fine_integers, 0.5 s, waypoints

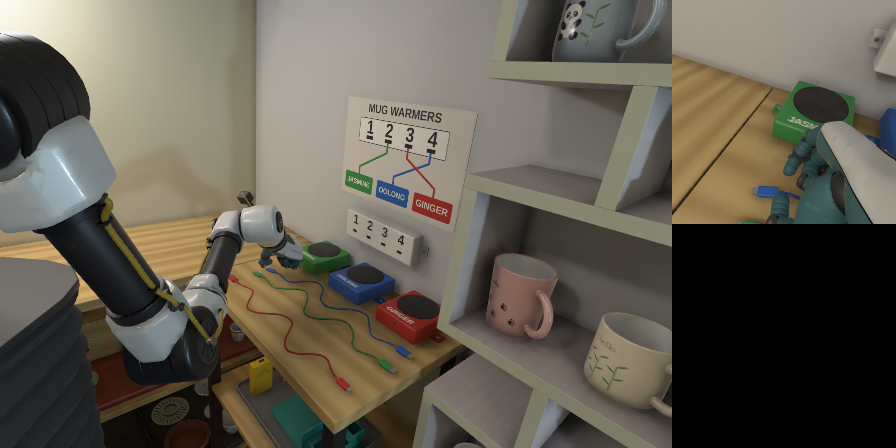R 570 -332 30, 35 33 -88, 69 -73 0, 9, tips 18 30 106, 18 64 108, 6 43 74, -10 40 66, -21 39 60. Base. Camera -296 -460 472, 94 -2 -35, 1 -100 8
56975,-33201,2971,-26730,-10624,-6863,908,1753,2973,10604,1784,6417,10786,638,4344,7413,-996,4031,6591,-2139,3912,5963,0,0,0

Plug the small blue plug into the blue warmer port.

57187,-34008,2699,-24845,-13545,-6414,914,1759,2952,10608,1751,6411,10718,626,4342,7391,-1002,4033,6593,-2112,3913,5976,3,1,0
